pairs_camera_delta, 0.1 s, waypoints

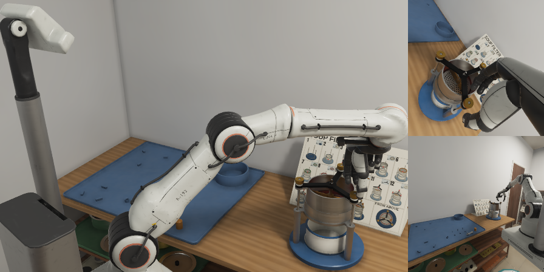R 456 146 1378, 3 91 42, 3 -42 91, 61, tips 21 20 177, 33 102 178, 9 102 178, -14 57 93, -30 56 84. Base. Camera 1036, -4 -90 -42

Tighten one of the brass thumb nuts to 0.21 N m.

position x=+0 y=+0 z=+0 rotation rx=+0.2 ry=+0.8 rz=+0.1 grip=-8 thumb thumb_x=+0 thumb_y=+7 thumb_z=+0 index index_x=+0 index_y=-2 index_z=+0 middle middle_x=+0 middle_y=-1 middle_z=+0 ring ring_x=+0 ring_y=+0 ring_z=+0 little little_x=+0 little_y=+1 little_z=-1 | base forward=+0 left=-1 turn_left=+0.0
